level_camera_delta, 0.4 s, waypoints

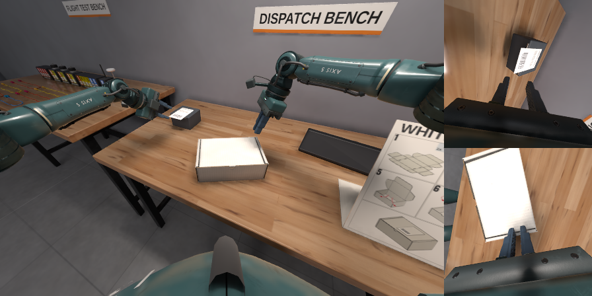R 126 288 447, -30 95 -3, -5 2 100, 12. L -243 301 603, 46 66 60, 25 -74 62, 35. Base. Head 1 40. Camera 1215, 0 64 76, 100 0 0

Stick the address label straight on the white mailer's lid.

R499499500500500500500 L490531522515501499500 B500500500 E500500
